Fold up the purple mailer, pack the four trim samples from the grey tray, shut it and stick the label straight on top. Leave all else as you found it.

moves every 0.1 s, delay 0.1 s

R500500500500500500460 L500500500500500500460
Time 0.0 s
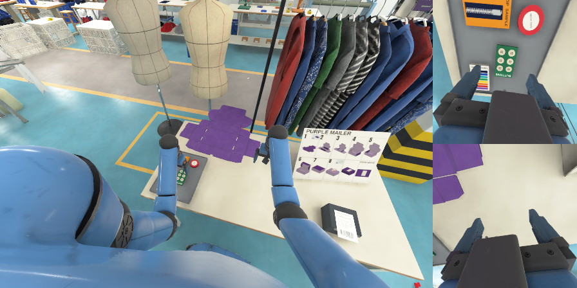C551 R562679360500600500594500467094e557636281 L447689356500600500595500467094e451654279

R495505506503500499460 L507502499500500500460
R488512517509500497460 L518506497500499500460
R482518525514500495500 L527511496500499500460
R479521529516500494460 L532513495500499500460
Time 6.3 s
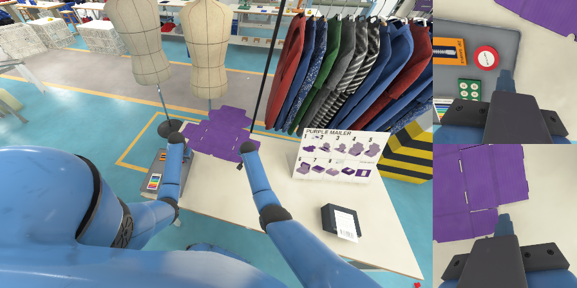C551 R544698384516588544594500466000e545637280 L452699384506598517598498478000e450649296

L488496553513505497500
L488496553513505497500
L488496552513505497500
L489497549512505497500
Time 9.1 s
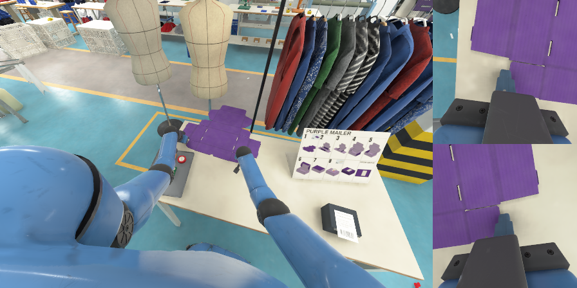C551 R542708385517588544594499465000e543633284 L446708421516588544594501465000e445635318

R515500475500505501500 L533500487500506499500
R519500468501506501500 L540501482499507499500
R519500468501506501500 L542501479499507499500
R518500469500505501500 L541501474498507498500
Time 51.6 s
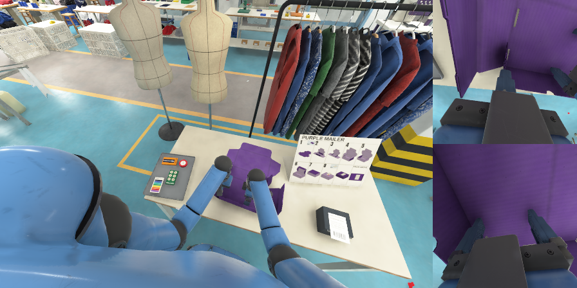C551 R544721332500600500535500594090e551652254 L505703335498600494594500467000e461655274

hold
hold
L504493515503501499500
L509482530507502498500
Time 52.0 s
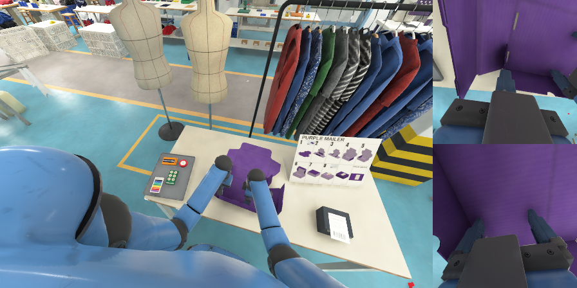C551 R544721333500600500535500594090e551652254 L505702338498600496594500466000e462655275

L514485544508501497500
L517496551507500497500
L519500554507500497500
L520500555507500498500
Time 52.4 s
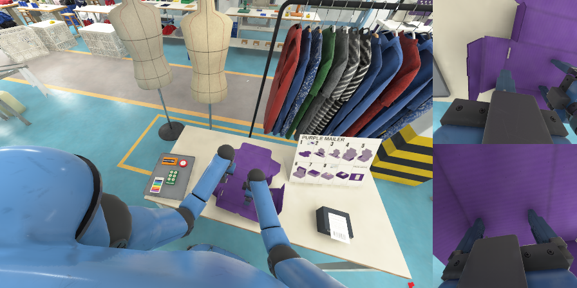C551 R544721332500600500535500594090e551652254 L512698358503600508594500465000e468651287

L519500555507500498500
L519501554506500497500
L519505553506500498500
L518511549505500499500
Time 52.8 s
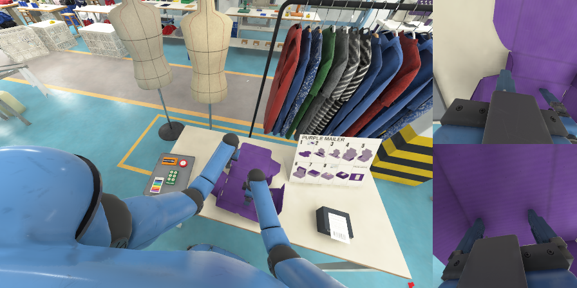C551 R544721332500600500535500594090e551652254 L520698381506598517594501465000e477642303

L513524531500500500500
L507537514496500501500
L503535500495500501500
L502522489495500501500
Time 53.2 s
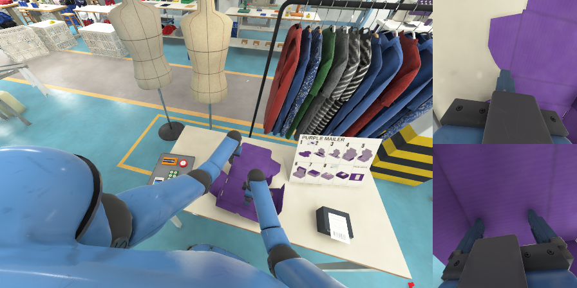C551 R544721332500600500535500594090e551652254 L524710388505599513594500465000e482633314

L501506483496500501500
L498491484499500501500
L495483484502500500500
L492482479504500498500
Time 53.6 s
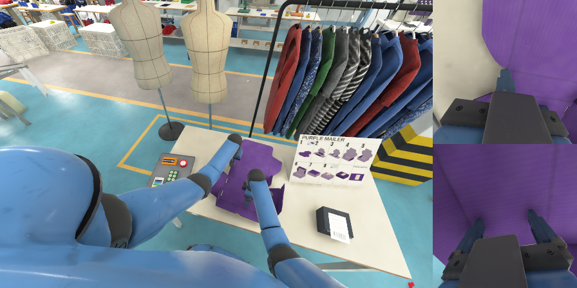C551 R544721332500600500535500594090e551652254 L523707381504599513594501465000e480639306

L490485475505500498500
L489490472506500498500
L488496471506501497500
L487502471507501497500
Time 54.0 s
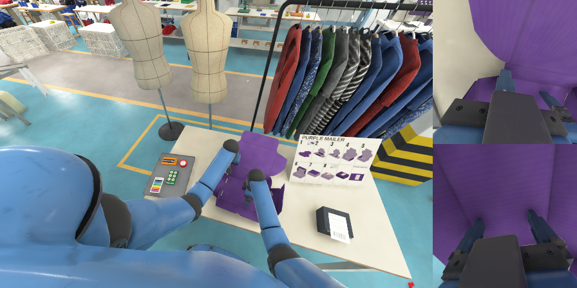C551 R544721332500600500535500594090e551652254 L518700370509597524594500465000e470650289

L488508474506500498500
L490512479504500499500
L492515485503500499500
L495517490
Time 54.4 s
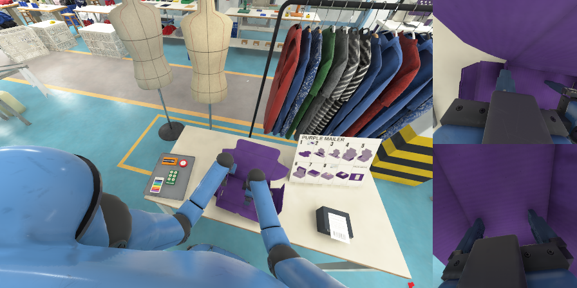C551 R544721333500600500535500594090e551652255 L514702361513594532594500465000e462655276

L497516495
L499513500
hold
hold
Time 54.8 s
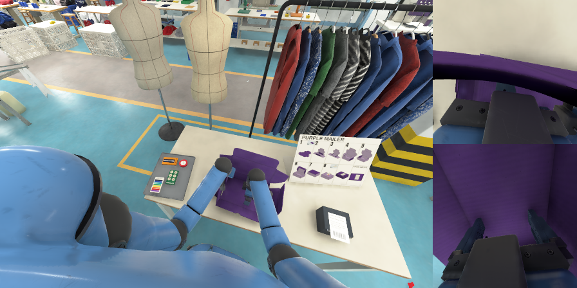C551 R544721333500600500535500594090e551652255 L514704359513594533594500465000e461655275

R502497499 L500512503
R503481499500500500481 L500513503
R504463500
R506457495501500500500
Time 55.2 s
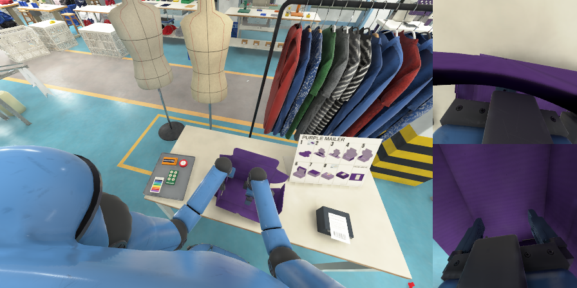C551 R545712331500600500535500594090e551652252 L513704358513594532594499465000e461655274

R510460487502500499500
R514465478503500498500
R517472471503500498500
R520479467502501499500
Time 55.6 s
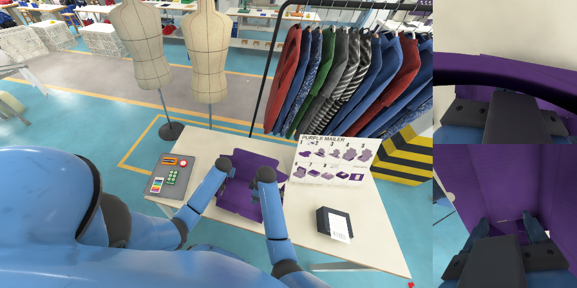C551 R550696322502600506535494594071e553655241 L514704358513594532594499465000e461655274

R523489464
R524499465499500500500
R516514477496500501500
R506524490493500502500
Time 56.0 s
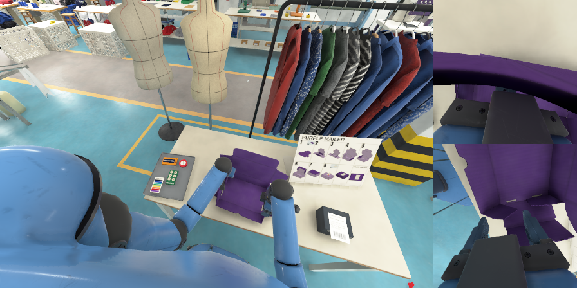C551 R558696308501600505535495593071e554657228 L513704359513594532594500465000e461655275

R502518498
R501507501
R500502501499500500500
hold
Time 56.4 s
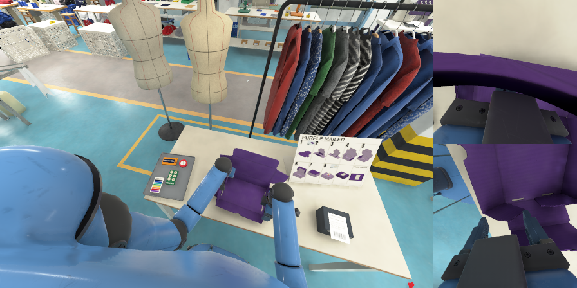C551 R559700306500600501535499594071e554657228 L514704358513594532594499465000e461655274

R501501504499500500495
R503504510499501500500 L500513503
R505507517500501500491 L500514503
R508504523500501500500
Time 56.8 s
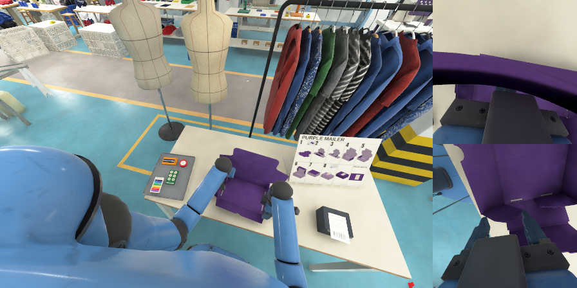C551 R560701309500600500536500593062e554656232 L514704358513594532594500465000e461655274

R510501527
R511505529
R511508528
R510511523
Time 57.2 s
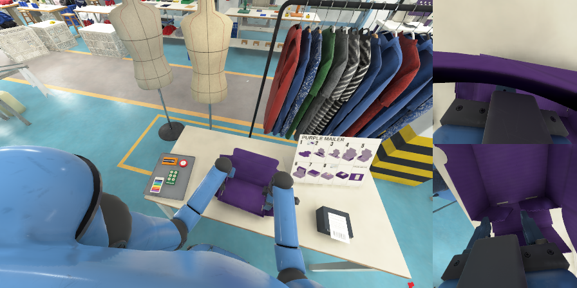C551 R564702320500600500536500593062e556655243 L514704359513594532594499465000e461655275

R507512517
R504512509
R502512504
hold
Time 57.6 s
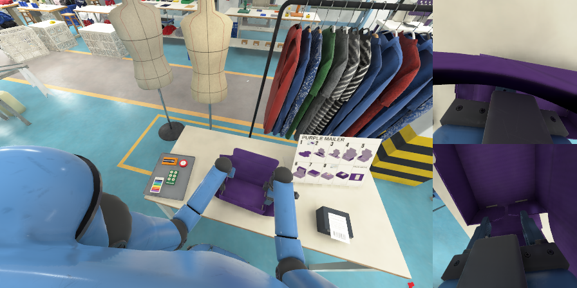C551 R566704325500600500537500593061e556654247 L514704359513594532594499465000e461655275

hold
R500509499
hold
L499511502
L498495501498500502500
L495477500496501503520
L485462500494501502500
